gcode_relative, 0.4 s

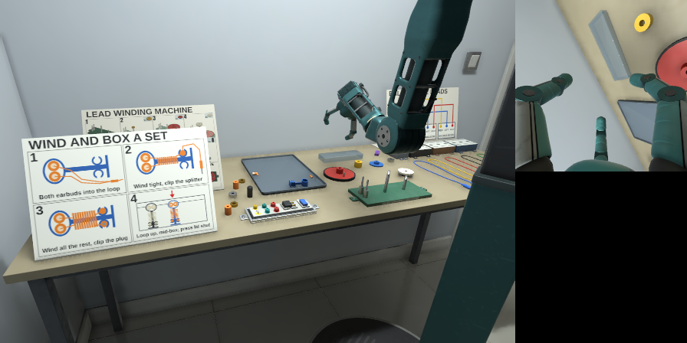R 421 -332 173, 46 -44 -77, 12 89 -44, 98, tips 0 -57 153, 49 28 153, -49 28 153. Base. Camera -107 736 468, 62 -68 -40, -74 -68 1

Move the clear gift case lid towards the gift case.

G91 G1 X-0.2 Y0.0 Z-41.4 A0.0 B0.0 C0.0 S98.0
